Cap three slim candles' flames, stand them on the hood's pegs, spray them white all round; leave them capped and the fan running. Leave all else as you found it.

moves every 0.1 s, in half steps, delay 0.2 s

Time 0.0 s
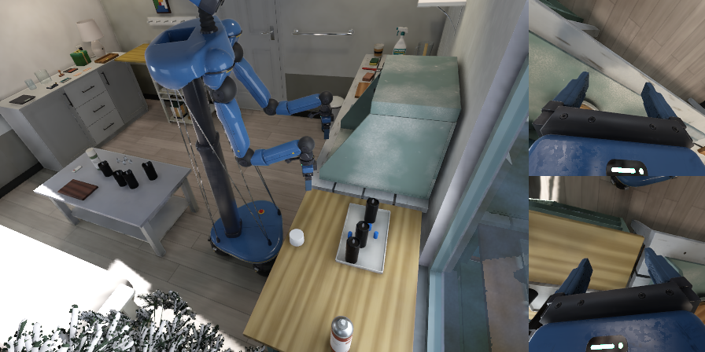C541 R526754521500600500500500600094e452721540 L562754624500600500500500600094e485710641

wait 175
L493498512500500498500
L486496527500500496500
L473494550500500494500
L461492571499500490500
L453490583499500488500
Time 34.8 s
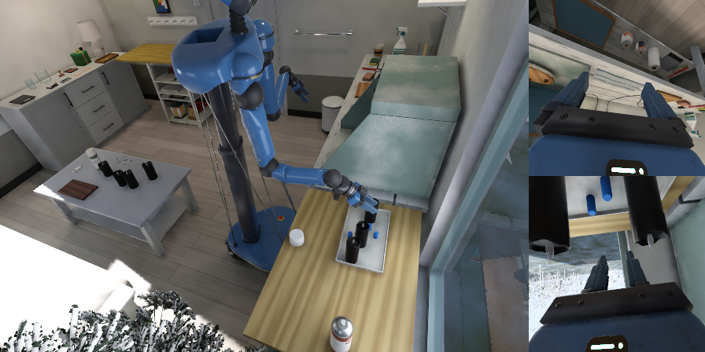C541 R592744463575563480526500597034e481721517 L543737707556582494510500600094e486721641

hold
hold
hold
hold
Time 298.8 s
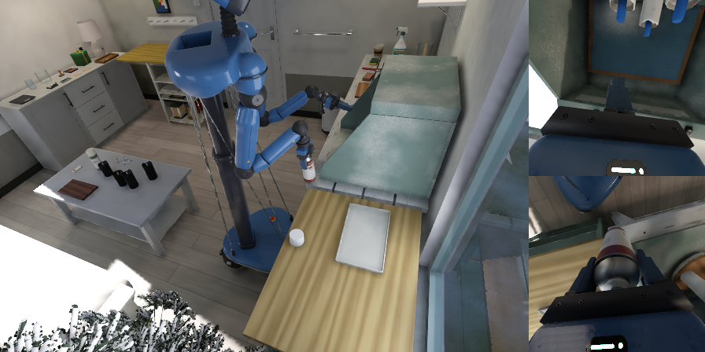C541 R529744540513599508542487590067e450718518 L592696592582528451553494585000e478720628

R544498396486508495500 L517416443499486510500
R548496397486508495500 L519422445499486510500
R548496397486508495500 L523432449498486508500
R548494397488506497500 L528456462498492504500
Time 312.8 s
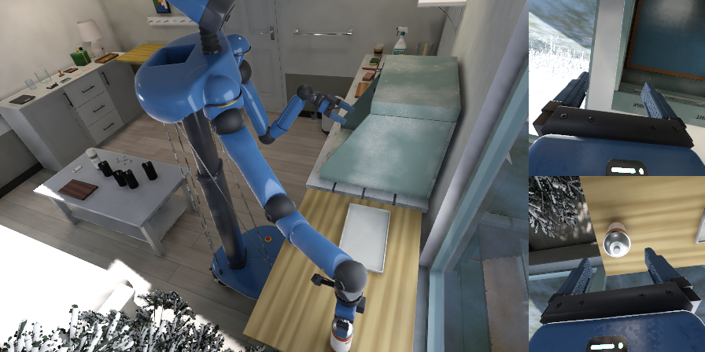C541 R536724344500600500535500594094e494677411 L576679544580537452551500586094e479719581

hold
hold
hold
hold
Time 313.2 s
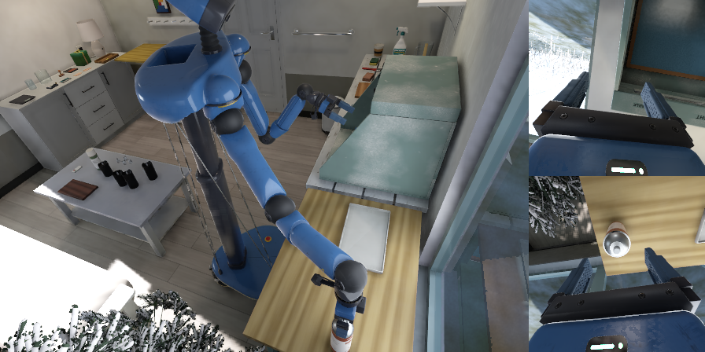C541 R536724344500600500535500594094e494677411 L576679544580537452551500586094e479719581

hold
hold
hold
hold
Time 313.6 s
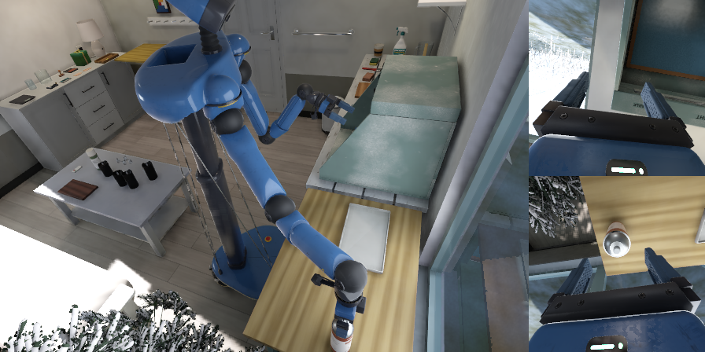C541 R536724344500600500535500594094e494677411 L576679544580537452551500586094e479719581

hold
hold
hold
hold
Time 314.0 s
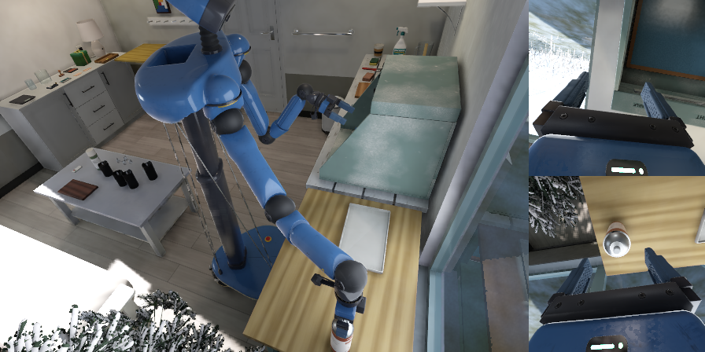C541 R536724344500600500535500594094e494677411 L576679544580537452551500586094e479719581

hold
hold
hold
hold
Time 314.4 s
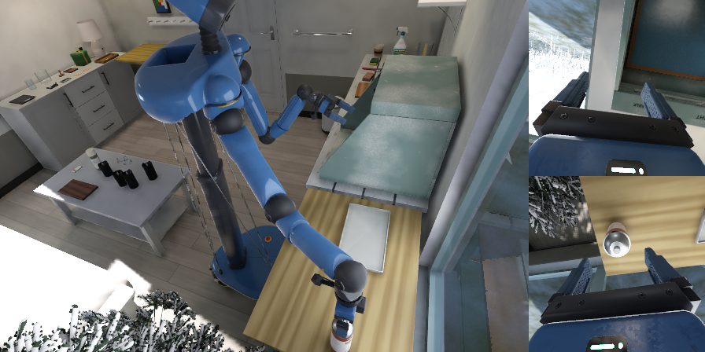C541 R536724344500600500535500594094e494677411 L576679544580537452551500586094e479719581

hold
hold
hold
hold
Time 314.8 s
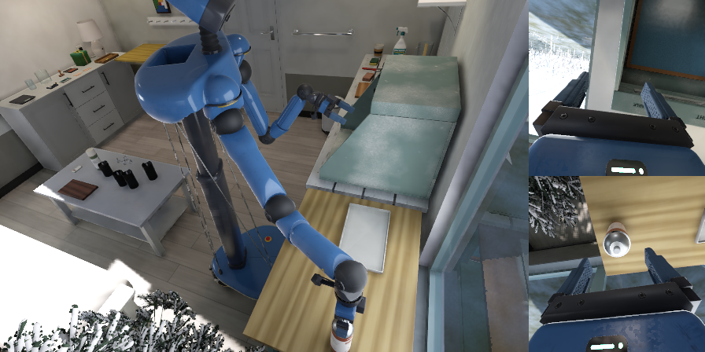C541 R536724344500600500535500594094e494677411 L576679544580537452551500586094e479719581

hold
hold
hold
hold
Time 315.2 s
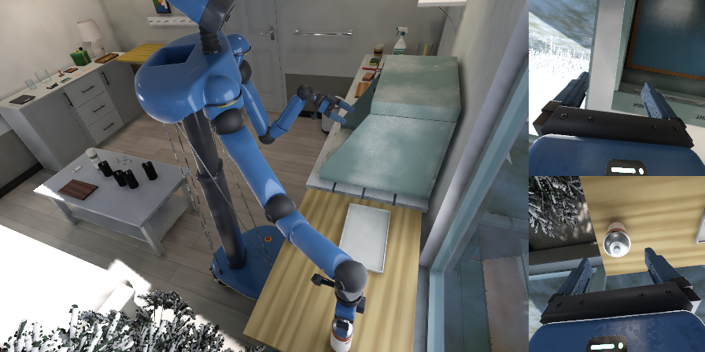C541 R536724344500600500535500594094e494677411 L576679544580537452551500586094e479719581

hold
hold
hold
hold
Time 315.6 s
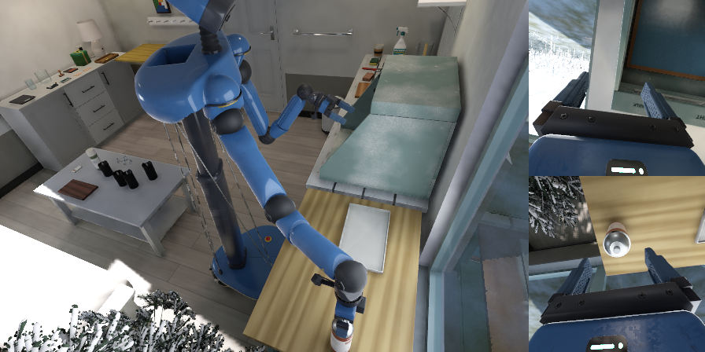C541 R536724344500600500535500594094e494677411 L576679544580537452551500586094e479719581

hold
hold
hold
hold
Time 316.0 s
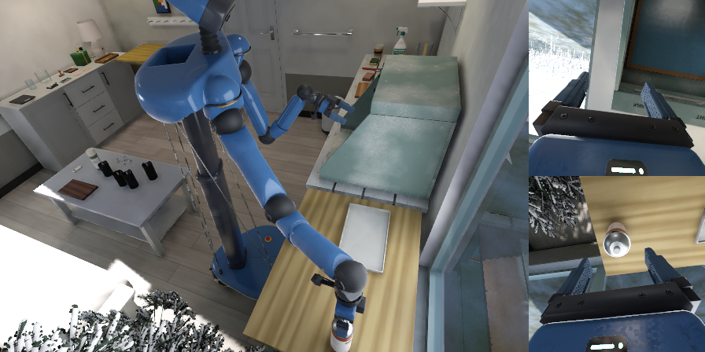C541 R536724344500600500535500594094e494677411 L576679544580537452551500586094e479719581

hold
hold
hold
hold
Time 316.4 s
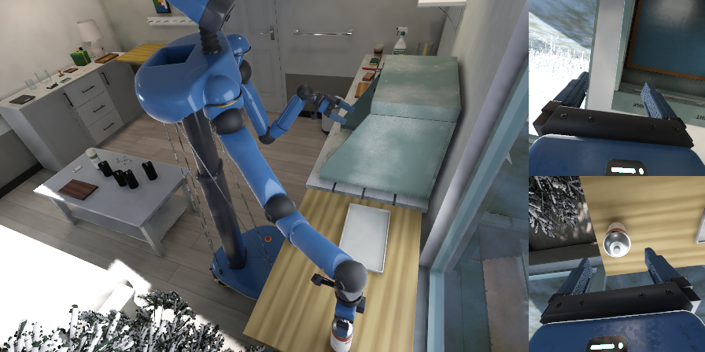C541 R536724344500600500535500594094e494677411 L576679544580537452551500586094e479719581

hold
hold
hold
hold
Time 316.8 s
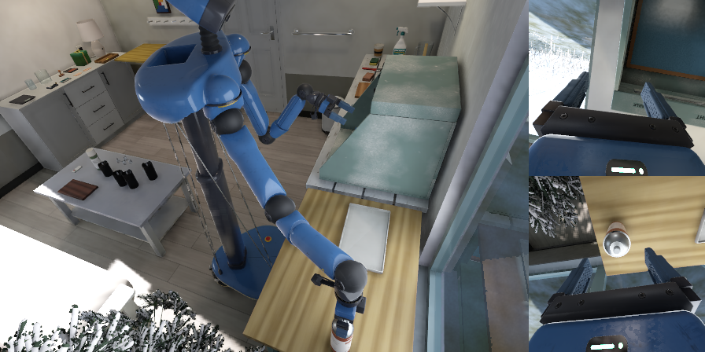C541 R536724344500600500535500594094e494677411 L576679544580537452551500586094e479719581

hold
hold
hold
hold
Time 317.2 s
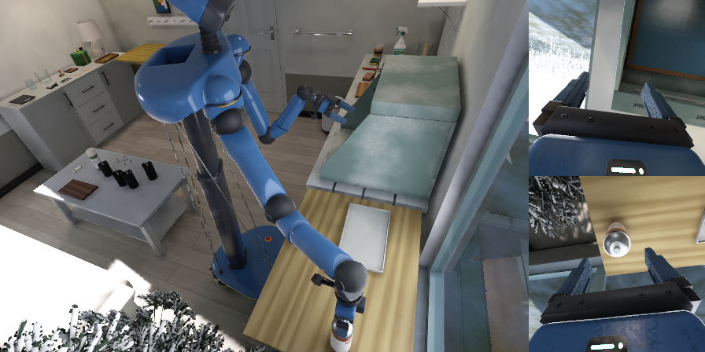C541 R536724344500600500535500594094e494677411 L576679544580537452551500586094e479719581

hold
hold
hold
hold
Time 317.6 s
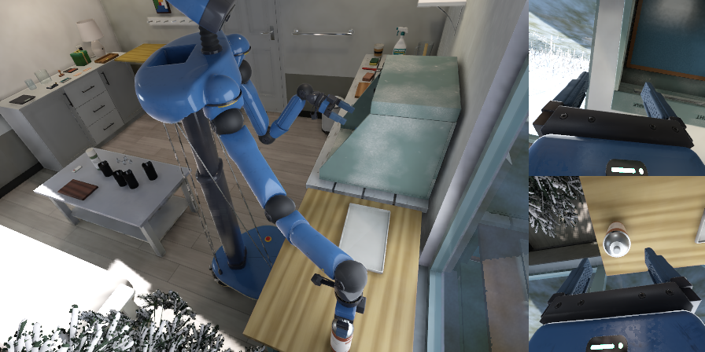C541 R536724344500600500535500594094e494677411 L576679544580537452551500586094e479719581

hold
hold
hold
hold
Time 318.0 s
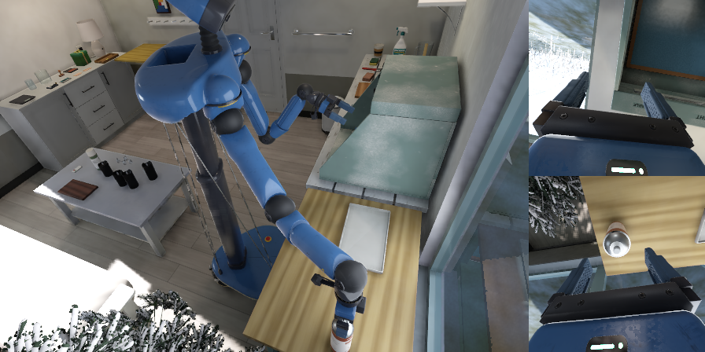C541 R536724344500600500535500594094e494677411 L576679544580537452551500586094e479719581

done
